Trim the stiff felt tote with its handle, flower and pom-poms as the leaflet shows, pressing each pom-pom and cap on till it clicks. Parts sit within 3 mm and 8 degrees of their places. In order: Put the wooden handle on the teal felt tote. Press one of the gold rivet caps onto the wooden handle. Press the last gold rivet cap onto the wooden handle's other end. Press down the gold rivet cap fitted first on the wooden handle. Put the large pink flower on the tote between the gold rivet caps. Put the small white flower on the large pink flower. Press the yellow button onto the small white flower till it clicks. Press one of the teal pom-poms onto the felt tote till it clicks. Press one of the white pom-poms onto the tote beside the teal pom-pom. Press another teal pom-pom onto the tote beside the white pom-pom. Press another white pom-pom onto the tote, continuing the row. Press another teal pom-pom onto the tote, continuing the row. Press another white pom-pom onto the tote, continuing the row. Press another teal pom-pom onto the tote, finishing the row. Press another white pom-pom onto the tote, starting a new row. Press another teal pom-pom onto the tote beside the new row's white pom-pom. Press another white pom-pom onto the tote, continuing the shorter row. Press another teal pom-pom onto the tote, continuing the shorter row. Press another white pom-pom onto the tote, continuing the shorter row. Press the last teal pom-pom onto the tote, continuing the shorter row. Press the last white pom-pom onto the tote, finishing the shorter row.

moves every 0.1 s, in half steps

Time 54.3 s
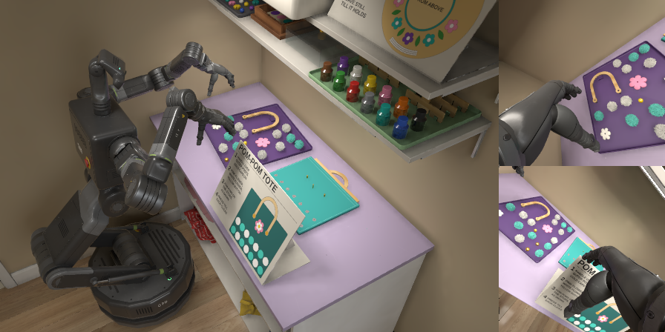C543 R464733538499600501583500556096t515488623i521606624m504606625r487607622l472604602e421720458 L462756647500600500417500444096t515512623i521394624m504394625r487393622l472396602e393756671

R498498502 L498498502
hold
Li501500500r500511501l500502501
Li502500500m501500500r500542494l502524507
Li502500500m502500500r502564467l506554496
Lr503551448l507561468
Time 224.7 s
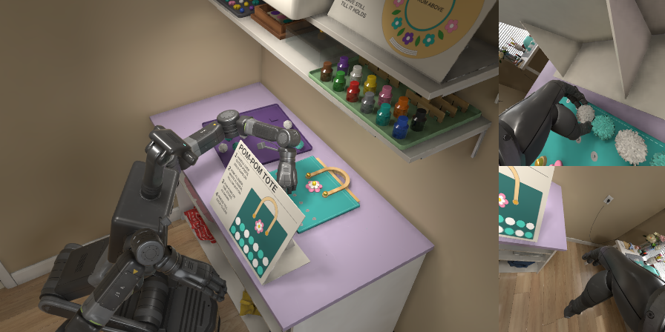C543 R461755405500600501600500495096t515488623i521606624m504606625r487607622l472604602e387750364 L523804535500600500511500599034t515478624i524429625m506428626r490457556l478459551e472773607

Lt500504500i500496500m500497500r500503504l500501503
Lt500502500i500499500m500499500r500502507l501502506
L496486504t500502500i500498500m500498500l500501503
L492462512500498500500r500500504
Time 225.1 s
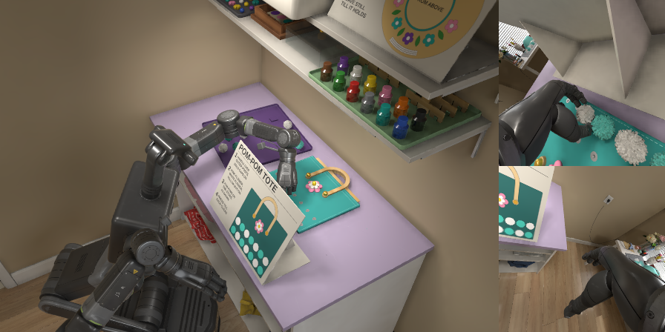C543 R461755405500600501600500495096t515488623i521606624m504606625r487607622l472604602e387750364 L523804535500600500511500599041t514482624i524426625m506425625r490460563l479460556e472773607

L478454536500494500500t501501500r500500502l500500502
L460468569500488500500r500500502e444490551
L446488595500482500500r500500502e417500569
L439496606500480500500l500500502e404508570
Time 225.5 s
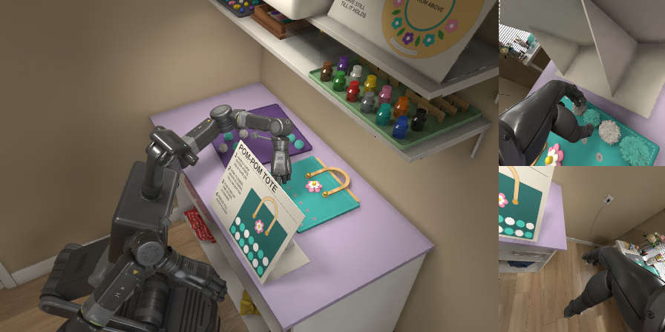C543 R461755405500600501600500495096t515488623i521606624m504606625r487607622l472604602e387750364 L517798546500600500504500600044t515483624i524424625m506424625r490460565l478460558e463771615

L440498603500480500500e398508563
L440500603499480501500
L440500603499480501500l501501501
L439500603501482501500
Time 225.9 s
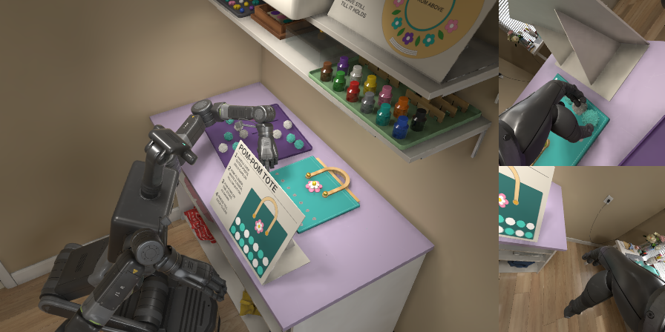C543 R461755405500600501600500495096t515488623i521606624m504606625r487607622l472604602e387750364 L507798564501600500491500600044t515483624i524424625m506424625r490460566l478460559e442773627

L439498603501482501500
L441498605501480501500
L439496603500480500500
L441496602500480500500
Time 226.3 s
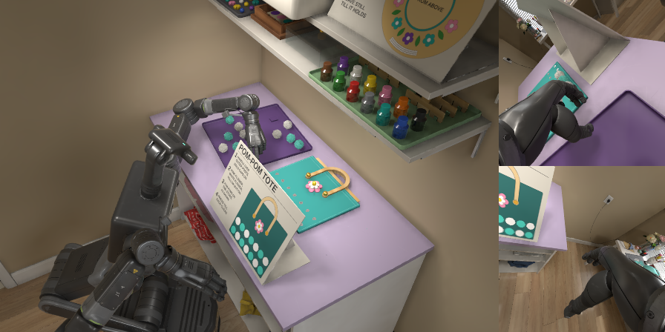C543 R461755405500600501600500495096t515488623i521606624m504606625r487607622l472604602e387750364 L494798587500600500477500597044t515483624i524424625m506424625r490460566l479461560e422775632

L439498603501480501500e415512504
L441498602501480501500e424516499
L446498595501482501500
L455498578500486500500
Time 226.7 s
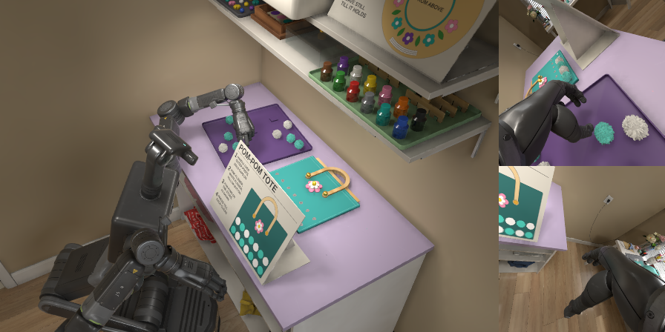C543 R461755405500600501600500495096t515488623i521606624m504606625r487607622l472604602e387750364 L482798607500600500464500593044t515483624i524424625m506424625r490460566l479461560e406777632

L468498554500490500500
L485498525
L497498506
hold
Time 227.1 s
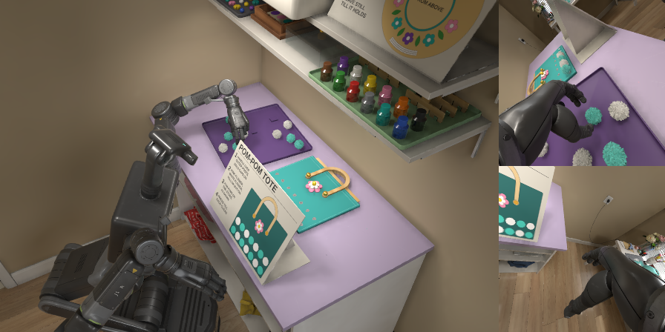C543 R461755405500600500600500495096t515488623i521606624m504606625r487607622l472604602e387750364 L478798614500600499460501592044t515483624i524424625m506424625r490460566l479461560e401778631

hold
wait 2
L500498497
L502498496
hold
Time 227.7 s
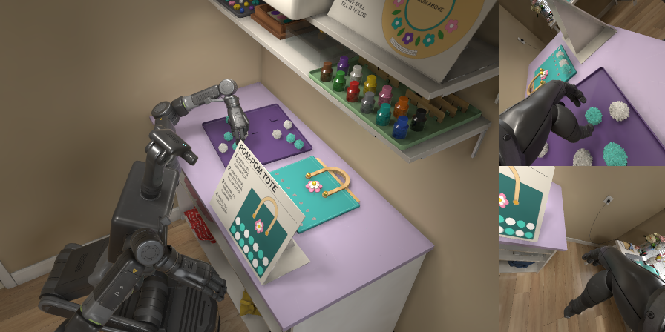C543 R461755405500600500600500495096t515488623i521606624m504606625r487607622l472604602e387750364 L478798614500600500460500592044t515483624i524424625m506424625r490460566l479461560e401778631

hold
hold
L499518499
L497536497t500498500i500501500m500501500
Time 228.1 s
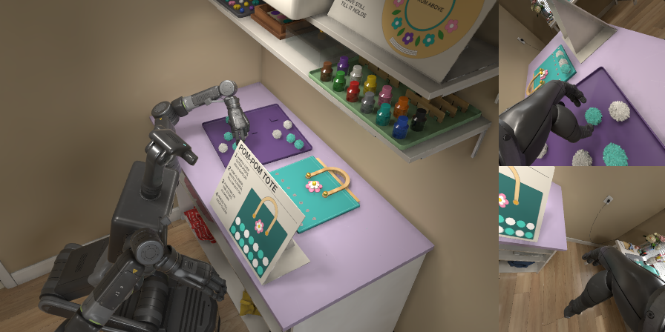C543 R461755405500600500600500495096t515488623i521606624m504606625r487607622l472604602e387750364 L478800614500600500460500592044t515483624i524424625m506424625r490460566l479461560e401778631

L497546497t500495500i500502500m500502500r500500499l500500499
L499540499t500499500i500501500m500501500r499500500l500499500
L499524499t500495500i500502500m500502500r500500499l500500499
Lt500501500i500500501m500500501r500500501l500500501
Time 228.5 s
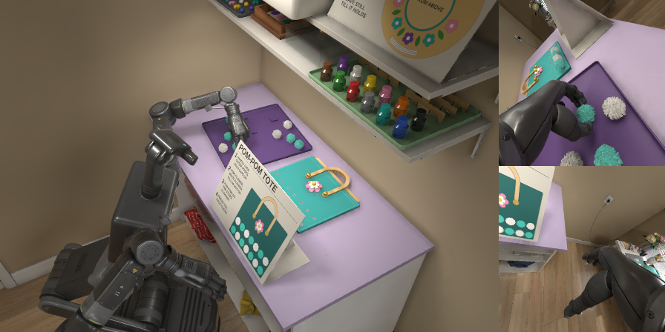C543 R461755405500600500600500495096t515488623i521606624m504606625r487607622l472604602e387750364 L478807613500600500460500592038t515479624i524426625m506426625r490460566l479461559e398778630

Li500499500m500499500
Lt500499500i500502500m500502500
L500500500t500493501i500506500m500506500
Lt500491500i500508500m500510500r500500499
Lt500496500m500505500
